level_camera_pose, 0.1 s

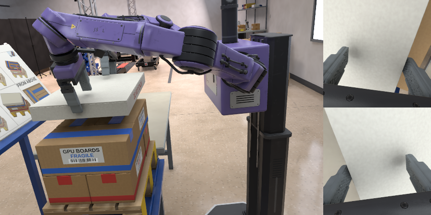R -233 183 1026, -2 93 -36, -5 -36 -93, 94. L -251 184 702, 2 93 36, -6 36 -93, 94. Base. Camera 565, -3 32 95, 100 9 0
R442546506498593464495464407094 L437546426502593536494536407094 B500500500

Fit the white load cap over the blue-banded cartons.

R444548493498592461494461408094 L438548416503592539493539408094
